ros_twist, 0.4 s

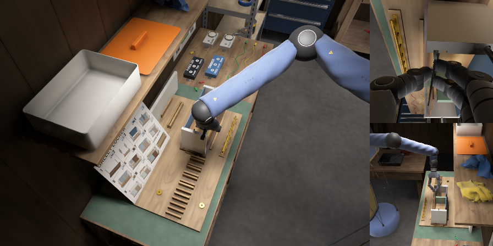R 893 -315 196, 8 -47 -88, 99 9 5, 0, tips 0 -10 176, 15 10 178, -15 10 177. Base. Camera 615 493 1332, 28 -54 -79, -89 -45 -1

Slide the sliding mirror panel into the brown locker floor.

twist: {linear: {x: 0.000, y: 0.002, z: 0.015}, angular: {x: 0.00, y: 0.00, z: 0.00}}
gripper: {position: 0.000}
thumb: {thumb_x: 0.000, thumb_y: -0.002, thumb_z: 0.003}
index: {index_x: 0.000, index_y: -0.003, index_z: -0.001}
middle: {middle_x: 0.000, middle_y: -0.003, middle_z: -0.001}
cmd_vel: {linear: {x: 0.000, y: 0.000}, angular: {z: 0.000}}
